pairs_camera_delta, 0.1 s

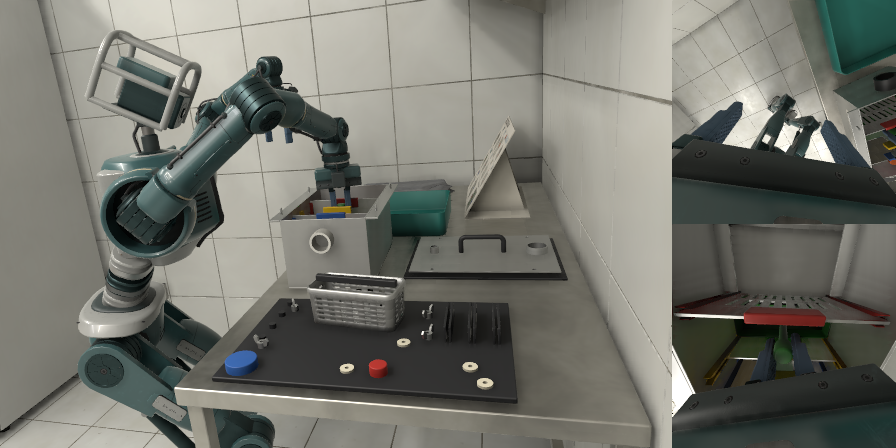R 16 -24 1293, 11 96 26, 99 -11 -1, 21. L -174 -260 1564, 10 96 27, 59 16 -79, 110. Base. Camera 464, -10 -96 -27

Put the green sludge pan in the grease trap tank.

R: position x=+0 y=+2 z=-3 grip=-21 | L: position x=+0 y=+0 z=+0 | base forward=+0 left=+0 turn_left=+0.0
